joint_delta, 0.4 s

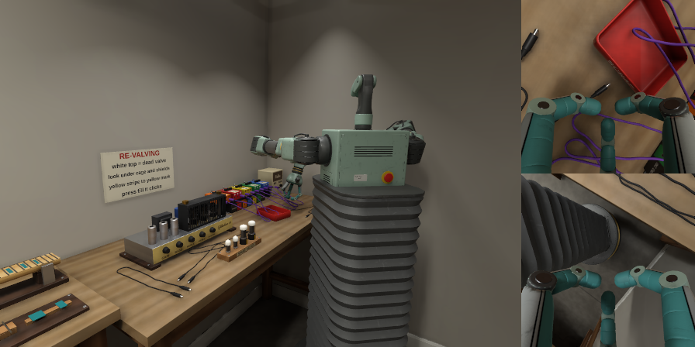R joints 107 34 -122 110 -81 69 -97, 406 -116 121, -26 23 -94, 71 -62 -34, 19, tips 0 -18 132, 15 9 133, -15 9 133. L joints 90 26 -106 98 127 -115 43, 465 183 74, -14 31 -94, -38 86 34, 20, tips 0 18 132, 15 -9 132, -16 -9 133. Torso joints 420. Base. Camera -1002 527 482, 98 -12 -17, -12 -99 1

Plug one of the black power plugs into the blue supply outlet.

R499500500499499499500501i500500500m500500500 L445499500475452503494501t500500500i500500500m499500500 T501 B500500500
